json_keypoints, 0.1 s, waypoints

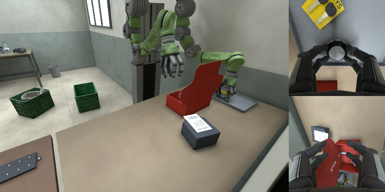R 463 -200 251, 34 -1 -94, -94 5 -34, 50, tips 19 -33 146, 18 33 146, -18 33 146, -18 -33 146. L 517 251 31, 0 1 -100, 100 3 0, 45, tips 18 30 147, 18 -31 147, -18 -31 147, -18 30 147. Base. Camera 940 -636 488, -75 44 -50, 50 87 1
{"right": {"points": [421.4, -198.1, 363.3, 495.6, -201.6, 262.7, 429.7, -198.0, 238.5], "thumb": [18.6, -33.3, 146.2], "index": [18.4, 33.0, 146.4], "middle": [-18.4, 32.9, 146.3], "ring": [-18.4, -33.3, 146.3]}, "left": {"points": [516.9, 250.1, 151.2, 549.5, 251.6, 31.2, 484.7, 249.8, 31.1], "thumb": [18.4, 30.3, 146.8], "index": [18.4, -30.6, 146.7], "middle": [-18.4, -30.6, 146.9], "ring": [-18.4, 29.9, 146.7]}, "base": [0.0, 0.0, 0.000]}

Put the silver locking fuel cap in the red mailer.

{"right": {"points": [421.4, -198.1, 363.1, 495.3, -201.7, 262.4, 429.8, -198.6, 238.4], "thumb": [18.6, -33.4, 146.2], "index": [18.4, 32.6, 146.2], "middle": [-18.4, 32.6, 146.4], "ring": [-18.4, -33.6, 146.0]}, "left": {"points": [516.5, 250.1, 150.5, 545.7, 251.5, 30.6, 488.0, 250.1, 30.4], "thumb": [18.4, 24.3, 146.9], "index": [18.4, -24.6, 146.7], "middle": [-18.4, -24.6, 146.9], "ring": [-18.4, 24.0, 146.7]}, "base": [0.3, 0.1, -0.001]}
